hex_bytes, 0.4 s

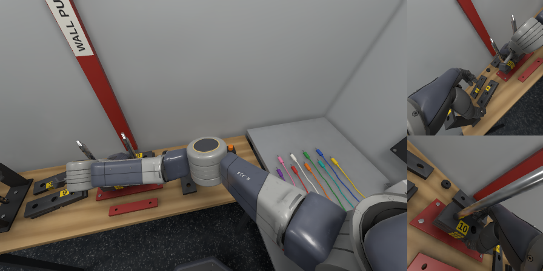R -292 578 326, 16 99 4, -21 -1 98, 50, tips 14 14 125, 24 79 125, 6 79 126, -10 43 56, -22 42 51. L -489 364 159, 1 100 0, -5 0 -100, 65, tips 15 -7 124, 24 -87 125, 6 -86 125, -10 -41 66, -21 -39 60. Base. Head -12 48. Camera 1416, 0 74 67, 100 0 0

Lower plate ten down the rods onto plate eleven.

8008008007FD7F97F95CA7F971A8148078A380D8028A28168048018128008008008008008008008008004F4800800800800800800800800800800800800800800800800800800800800
